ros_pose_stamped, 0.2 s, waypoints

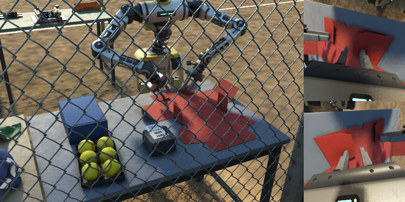R 352 -89 36, -8 57 -82, -12 81 57, 35. L 331 53 37, 8 -57 -82, -12 81 -57, 35. Base. Camera 1980 -744 926, -83 29 -47, 33 94 0
right_pose: {position: {x: 0.3525, y: -0.0886, z: 0.0364}, orientation: {x: 0.070, y: -0.951, z: -0.299, w: 0.020}}
right_gripper: {position: 0.0355}
left_pose: {position: {x: 0.3314, y: 0.0532, z: 0.0371}, orientation: {x: -0.068, y: 0.951, z: -0.300, w: 0.019}}
left_gripper: {position: 0.0354}
base: {forward: 0.0000, left: 0.0000, turn_left: 0.000}

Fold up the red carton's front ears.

right_pose: {position: {x: 0.3517, y: -0.1024, z: 0.0541}, orientation: {x: 0.070, y: -0.952, z: -0.298, w: 0.020}}
right_gripper: {position: 0.0384}
left_pose: {position: {x: 0.3355, y: 0.0634, z: 0.0724}, orientation: {x: -0.068, y: 0.952, z: -0.299, w: 0.019}}
left_gripper: {position: 0.0434}
